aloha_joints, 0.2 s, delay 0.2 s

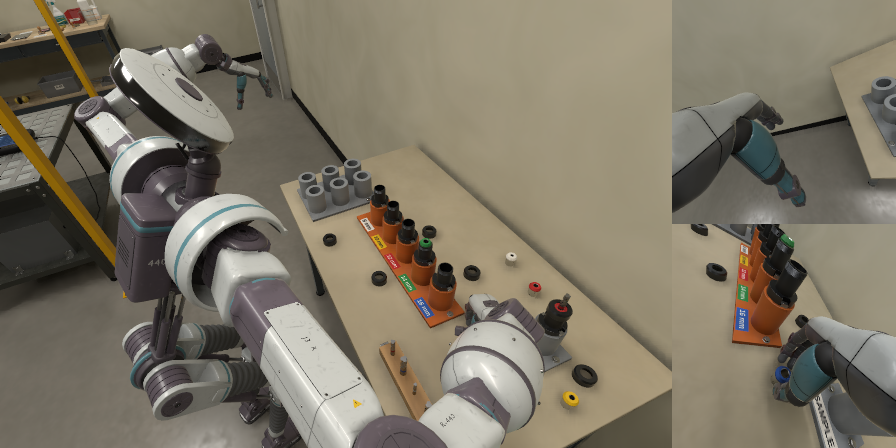R joints 90 103 -84 113 116 -36 -48, 498 -554 30, 0 0 -100, 77 64 0, 38, tips 21 29 153, 33 88 155, 9 87 154. L joints 95 96 -47 110 89 -70 16, 603 587 330, 0 0 -100, -100 0 0, 119, tips 22 14 152, 30 -130 154, 6 -130 154. Torso joints 387. Camera -47 -740 916, 44 59 -68, 74 -66 -10
[1.653, 1.679, -0.812, 1.917, 1.547, -1.218, 0.285, 1.00, 0.022, 0.014, 0.152, 0.030, -0.130, 0.154, 0.006, -0.130, 0.154, 1.575, 1.794, -1.460, 1.969, 2.029, -0.632, -0.844, 0.32, 0.021, 0.029, 0.153, 0.033, 0.088, 0.155, 0.009, 0.087, 0.154, 0.387]

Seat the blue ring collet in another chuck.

[1.653, 1.679, -0.812, 1.917, 1.547, -1.218, 0.285, 1.00, 0.022, 0.014, 0.152, 0.030, -0.130, 0.154, 0.006, -0.130, 0.154, 1.575, 1.794, -1.460, 1.969, 2.029, -0.632, -0.845, 0.23, 0.021, 0.035, 0.153, 0.033, 0.081, 0.155, 0.009, 0.082, 0.154, 0.387]
